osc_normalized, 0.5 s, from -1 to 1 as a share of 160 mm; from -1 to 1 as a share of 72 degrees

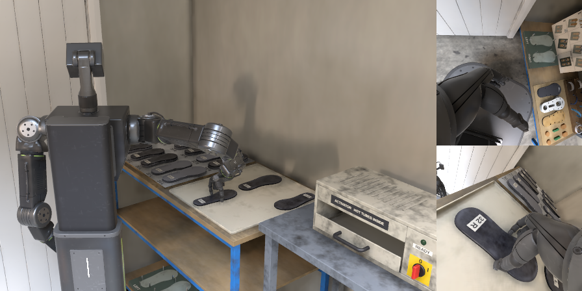R 168 -450 855, 1 2 -100, 84 55 2, 41, tips 12 -1 104, 13 69 105, 5 37 54, -8 34 49, -18 34 44. L 154 11 471, -3 -88 -48, -53 -39 75, 81, tips 13 10 103, 18 -89 104, 3 -90 105, -10 -90 102, -24 -88 86. Base. Camera -1740 -425 1804, 93 -2 -36, -2 -100 0

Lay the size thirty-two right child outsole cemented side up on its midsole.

[0.000, 0.005, 0.073, 0.000, 0.000, 0.000, 0.43, 0.000, 0.000, 0.000, 0.003, -0.009, -0.004, 0.000, 0.006, -0.012, -0.006, 0.012, -0.011, -0.001, 0.006, -0.005, 0.000, 0.000, 0.000, 0.002, -0.001, 0.000, -1.00, 0.000, 0.000, 0.000, 0.000, 0.000, 0.000, 0.000, 0.000, 0.000, 0.000, 0.000, 0.000, 0.000, 0.000, 0.000, 0.000, 0.000, 0.000]
